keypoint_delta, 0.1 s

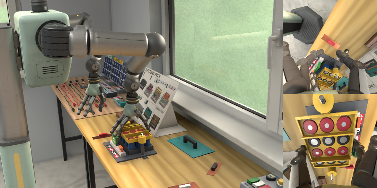R -63 670 1573, 0 100 -1, -93 0 -37, 126, tips 0 -76 145, 23 102 130, 0 75 147, -23 102 129. L -253 609 1726, 0 100 0, 61 0 79, 33, tips 0 26 144, 23 -102 129, 0 -25 146, -23 -103 129. Base. Camera 754, -1 29 96, 100 4 0

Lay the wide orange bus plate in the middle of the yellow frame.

R501493500t500499500i500501499m500499499r500500499 L500500500503500504497500497t500500500i500500500m500500500r500500500 B500500500
